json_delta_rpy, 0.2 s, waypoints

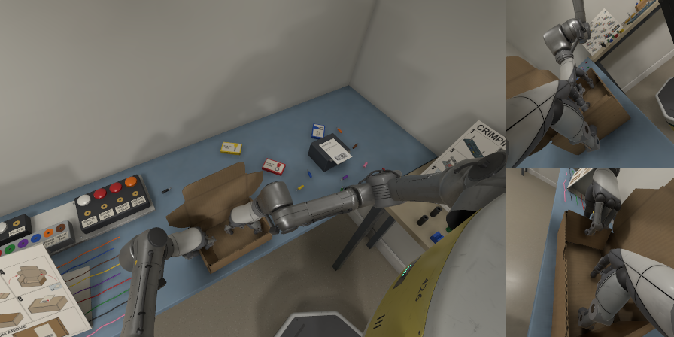R 524 -46 19, -5 -5 -100, 76 64 -7, 44, tips 12 10 131, 16 93 133, 7 47 80, -11 44 71. L 568 93 47, 0 -27 -96, 30 92 -26, 11, tips 16 -31 121, 18 -67 122, 7 -50 68, -11 -44 66. Base. Camera 224 261 927, 40 -46 -79, -74 -67 2

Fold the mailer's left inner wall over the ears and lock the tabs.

{"right": {"position": {"x": -3.5, "y": -1.6, "z": -10.7}, "rotation": {"roll": -1.3, "pitch": 2.0, "yaw": 0.5}, "grip": 0.39, "thumb": {"thumb_x": 0.1, "thumb_y": 0.3, "thumb_z": 0.2}, "index": {"index_x": 3.0, "index_y": -8.0, "index_z": 1.0}, "middle": {"middle_x": 0.0, "middle_y": 0.4, "middle_z": -0.3}, "ring": {"ring_x": 0.0, "ring_y": 0.0, "ring_z": 0.1}}, "left": {"position": {"x": -1.0, "y": 0.2, "z": -17.9}, "rotation": {"roll": 1.3, "pitch": 0.3, "yaw": -0.2}, "grip": 0.00, "thumb": {"thumb_x": 0.5, "thumb_y": -7.2, "thumb_z": -1.0}, "index": {"index_x": 0.0, "index_y": 2.4, "index_z": -1.0}, "middle": {"middle_x": 0.0, "middle_y": 1.1, "middle_z": 2.2}, "ring": {"ring_x": 0.0, "ring_y": -1.1, "ring_z": -3.0}}, "base": {"forward": 0.2, "left": 0.0, "turn_left": 0.0}}
